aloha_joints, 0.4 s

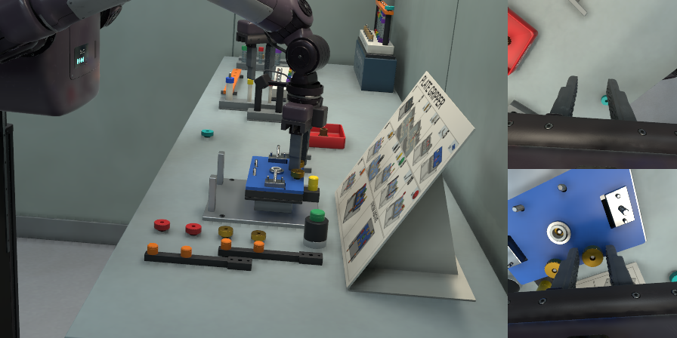R joints 117 0 -130 71 -60 38 -6, 566 -17 82, -1 0 -100, 21 98 0, 33. L joints 145 54 -133 110 -84 28 88, 441 304 182, 0 0 -100, -74 -67 0, 36. Torso joints 677. Base. Camera 653 -1411 525, -12 94 -32, 99 14 6
[2.528, 0.943, -2.324, 1.924, -1.473, 0.497, 1.541, 0.33, 2.043, -0.008, -2.268, 1.238, -1.044, 0.668, -0.098, 0.30, 0.677, 0.000, 0.000, 0.000]

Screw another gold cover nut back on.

[2.526, 0.944, -2.325, 1.925, -1.471, 0.494, 1.542, 0.33, 2.043, -0.012, -2.271, 1.241, -1.042, 0.662, -0.986, 0.30, 0.678, 0.000, 0.000, 0.000]
